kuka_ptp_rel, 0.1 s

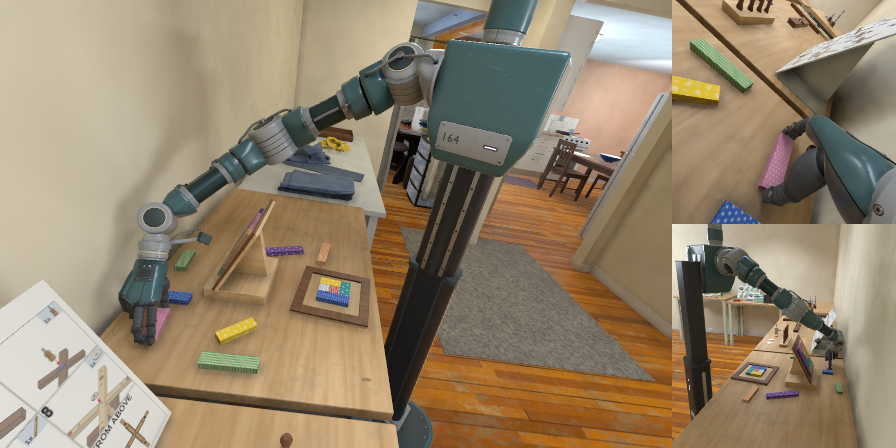R joints 33 49 -54 43 117 -44 -84, 524 -411 19, -1 -1 -100, 74 67 -2, 86, tips 15 -1 125, 23 100 126, 6 99 125, -9 40 63, -21 39 57. Torso joints 905. Base. Camera 762 150 577, -76 -47 -44, -58 80 16

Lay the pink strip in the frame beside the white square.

PTP_REL {A1 0.00, A2 0.52, A3 -0.09, A4 0.85, A5 -0.20, A6 0.06, A7 0.65}
GRIP(70.3)
SET_ring({ring_x 0.0, ring_y -0.1, ring_z -1.0})
